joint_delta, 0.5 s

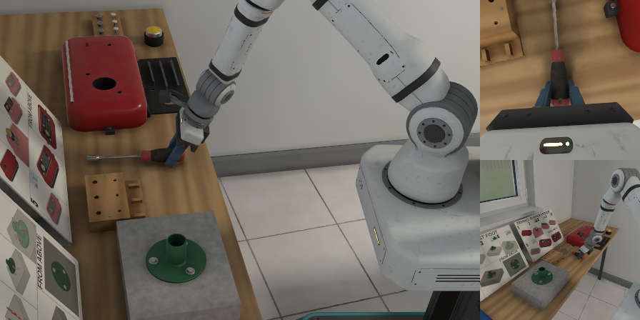R joints 30 49 112 103 14 -132, 576 -242 15, 44 1 -90, 3 -100 0, 31. Torso joints 507. Base. Camera 573 1061 1065, -10 -77 -63, -100 6 7

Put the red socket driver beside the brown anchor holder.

R499498501496500505518 B500500500
